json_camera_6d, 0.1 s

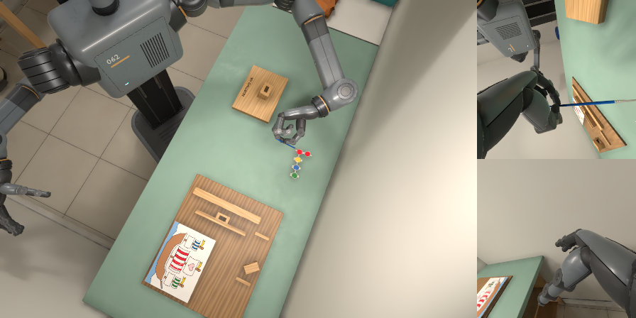R -583 149 722, 74 57 37, -53 82 -22, 96, tips 17 -13 122, 29 106 123, 6 107 125, -18 107 121. L 132 -48 785, -35 92 18, 92 37 -12, 0, tips 17 -38 107, 24 -50 109, 6 -44 69, -13 -41 61. Camera 1654, 1 -26 -97
{"right": {"position": [-0.583, 0.149, 0.722], "rotation": [0.427, 0.030, -0.904, -0.526, 0.821, -0.222], "gripper": 0.096, "thumb": [0.017, -0.013, 0.122], "index": [0.029, 0.106, 0.123], "middle": [0.006, 0.107, 0.125], "ring": [-0.018, 0.107, 0.121]}, "left": {"position": [0.132, -0.048, 0.785], "rotation": [0.178, -0.119, 0.977, 0.922, 0.368, -0.123], "gripper": 0.000, "thumb": [0.017, -0.038, 0.107], "index": [0.024, -0.050, 0.109], "middle": [0.006, -0.044, 0.069], "ring": [-0.013, -0.041, 0.061]}}

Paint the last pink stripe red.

{"right": {"position": [-0.583, 0.150, 0.722], "rotation": [0.426, 0.031, -0.904, -0.527, 0.820, -0.221], "gripper": 0.096, "thumb": [0.017, -0.013, 0.122], "index": [0.029, 0.106, 0.124], "middle": [0.006, 0.107, 0.125], "ring": [-0.018, 0.107, 0.121]}, "left": {"position": [0.133, -0.045, 0.797], "rotation": [0.181, -0.122, 0.976, 0.921, 0.369, -0.125], "gripper": 0.000, "thumb": [0.018, -0.041, 0.106], "index": [0.024, -0.046, 0.106], "middle": [0.006, -0.044, 0.069], "ring": [-0.013, -0.041, 0.062]}}
